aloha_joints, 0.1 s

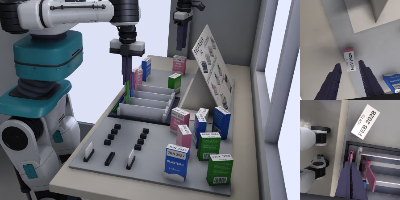R joints 96 -7 -104 97 -86 75 17, 308 101 80, 0 0 -100, 100 -6 0, 2. L joints 94 64 -94 83 92 -90 3, 495 436 147, 0 0 -100, -26 -97 0, 42. Torso joints 389. Base. Camera 584 -1228 632, -12 90 -42, 99 15 5
[1.642, 1.119, -1.633, 1.440, 1.600, -1.572, 0.056, 0.33, 1.667, -0.122, -1.822, 1.700, -1.506, 1.301, 0.292, 0.01, 0.389, 0.000, 0.000, 0.000]

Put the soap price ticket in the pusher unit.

[1.642, 1.119, -1.633, 1.440, 1.600, -1.572, 0.055, 0.33, 1.653, -0.126, -1.836, 1.694, -1.519, 1.290, 0.293, 0.00, 0.389, 0.000, 0.000, 0.000]
